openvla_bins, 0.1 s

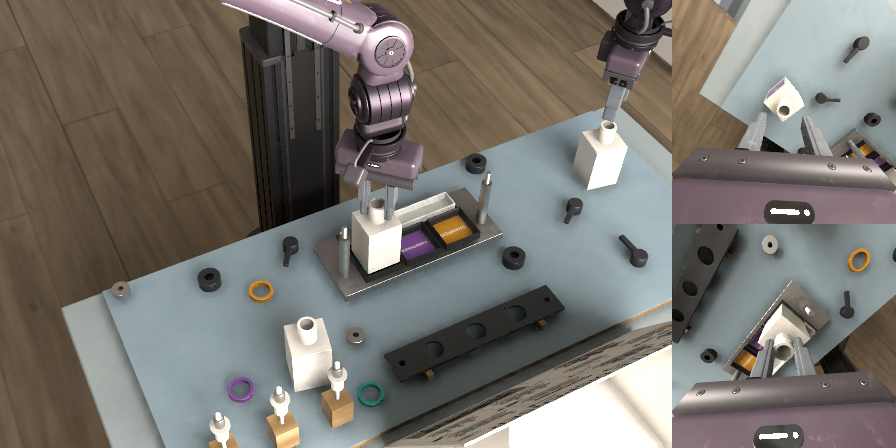R 59 -24 1275, 1 67 74, -95 -23 22, 25. L 437 -189 1387, 0 67 74, -48 65 -59, 46. Base. Camera 1933, -1 -67 -74

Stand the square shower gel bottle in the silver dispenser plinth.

128 130 130 128 128 128 32 128 128 128 128 128 128 107 128 128 128
